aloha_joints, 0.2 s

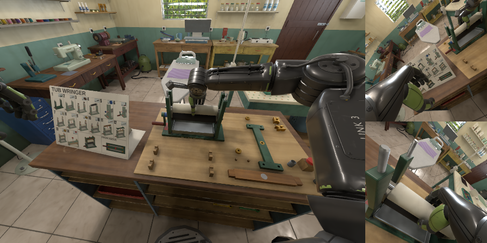R joints 113 28 -114 92 72 -71 82, 587 -135 162, -1 -3 -100, 97 -26 0, 39, tips 15 19 125, 21 72 126, 4 73 126, -12 75 122, -27 74 109. L joints 82 74 -27 118 97 -107 29, 354 330 342, 0 0 -100, -97 26 0, 44, tips 15 -18 124, 21 -76 126, 4 -77 125, -13 -77 122, -28 -79 109. Torso joints 432. Base. Head -8 42. Camera 107 -11 528, 73 -11 -67, -14 -99 0
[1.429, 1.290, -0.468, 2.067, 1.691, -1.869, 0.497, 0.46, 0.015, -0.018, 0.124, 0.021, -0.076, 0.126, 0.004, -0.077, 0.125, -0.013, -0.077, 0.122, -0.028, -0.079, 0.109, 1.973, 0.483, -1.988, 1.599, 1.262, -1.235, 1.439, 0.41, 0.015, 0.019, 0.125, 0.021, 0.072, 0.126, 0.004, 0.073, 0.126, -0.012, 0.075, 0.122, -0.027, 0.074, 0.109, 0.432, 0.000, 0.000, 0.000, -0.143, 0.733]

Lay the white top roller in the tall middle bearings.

[1.428, 1.291, -0.467, 2.068, 1.692, -1.869, 0.497, 0.46, 0.015, -0.018, 0.124, 0.021, -0.076, 0.126, 0.004, -0.077, 0.125, -0.013, -0.077, 0.122, -0.028, -0.079, 0.109, 1.973, 0.483, -1.987, 1.603, 1.261, -1.236, 1.442, 0.25, 0.015, 0.031, 0.123, 0.021, 0.065, 0.125, 0.004, 0.069, 0.125, -0.012, 0.073, 0.122, -0.028, 0.074, 0.109, 0.432, 0.000, 0.000, 0.000, -0.142, 0.733]
